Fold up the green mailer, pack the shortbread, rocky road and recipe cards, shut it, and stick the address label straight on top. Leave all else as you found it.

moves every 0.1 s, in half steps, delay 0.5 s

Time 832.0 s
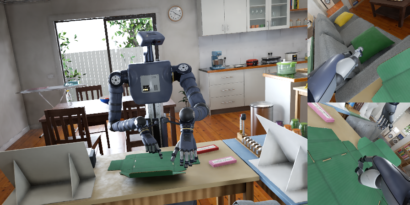C512 R484652597506599487543486411000t533578594i529610622m505541564r490537559l478538555e416626681 L518630521486599511504490599000t564405580i523420605m505416611r487421606l468432591e558595612

Lt477580542i501478516m501483512r502532477l506522487
Lt443585528i501483507m501483510r503531467l509526476
Lt451556512i500493501m501490506r502518472l512518476
Lt467529499i500499500m501494502r502507483l507506484
Lt489511497r501502493
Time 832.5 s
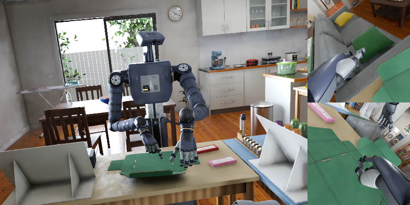C512 R484653597506599487543486411000t533578594i529610622m505541564r490537559l478538555e416626681 L518630521486599511504490599000t572416588i523415613m505414613r487424605l468432591e558595612

Lt494505498l501500496
Lt497502499l500501497 B496500500
Ll500500498 B484500500
Ll500500499 B469500500
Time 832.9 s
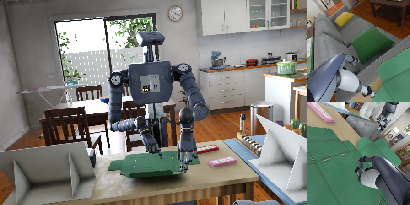C512 R484653597506599487543486411000t533578594i529610622m505541564r490537559l478538555e416626681 L518630521486599510504490599096t522507625i524395625m506396625r490459569l478460564e558595612

B460500500
B462500500
B474500500
hold
